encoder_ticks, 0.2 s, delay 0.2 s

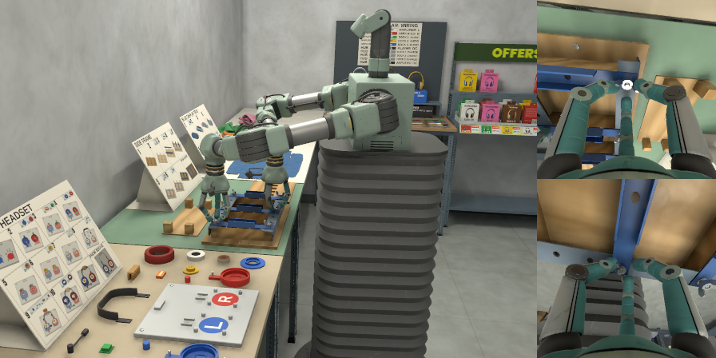R joints 78 22 -106 122 -138 94 8, 350 -56 66, -1 0 -100, -39 -92 0, 24, tips 0 -22 147, 16 9 147, -15 12 146. L joints 78 19 -97 81 -127 93 66, 538 77 66, 0 0 -100, 87 50 0, 23, tips 0 21 147, 15 -11 146, -16 -10 147. Torso joints 432. Base. Camera 276 1729 702, 5 -96 -29, -100 -6 1
2939,2298,844,3432,473,3123,2137,24,0,-22,147,16,9,147,-15,12,146,2939,2260,943,2967,597,3104,2802,23,0,21,147,15,-11,146,-16,-10,147,432,0,0,2048

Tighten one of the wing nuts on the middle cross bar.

2889,2313,902,3439,421,3198,2403,21,0,-13,145,17,9,146,-21,6,147,2964,2262,897,2982,639,3062,2518,19,0,13,144,21,-4,147,-16,-10,147,432,0,0,2048
